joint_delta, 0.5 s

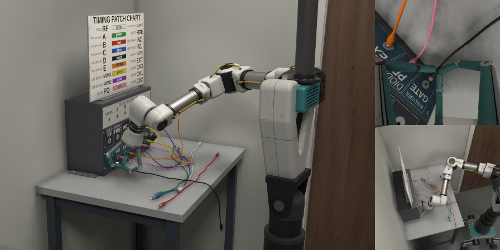R joints 88 29 -108 101 57 -70 -35, 686 -75 5, 41 -6 -91, -41 88 -25, 5, tips 0 -10 165, 5 6 165, -4 8 165. Torso joints 364. Base. Camera -415 1269 656, 50 -83 -26, -85 -52 2

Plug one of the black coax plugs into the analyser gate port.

R495497499492495506498508t500518490i482485484m518484485 B500500500
